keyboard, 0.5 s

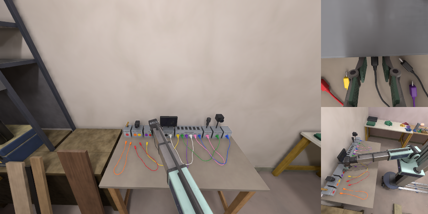R -57 798 804, 1 94 33, 100 0 -2, 30. Base. Camera 1691, 0 50 86, 100 0 0

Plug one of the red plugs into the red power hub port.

> a30 r33 s23 q8
